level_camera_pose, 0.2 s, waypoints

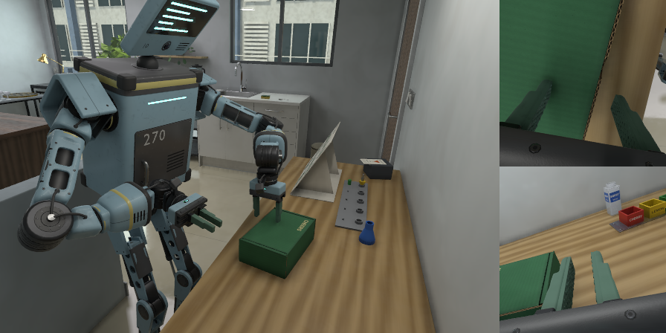R -88 452 740, 83 18 -53, -55 3 -84, 21. L 69 523 921, 4 100 -3, -85 5 53, 70. Base. Camera 614, 1 35 94, 100 -2 0
R478613435583518447445503416021 L517631480504600497415505553070 B500500500

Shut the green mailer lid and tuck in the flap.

L517632481503600497415505553070
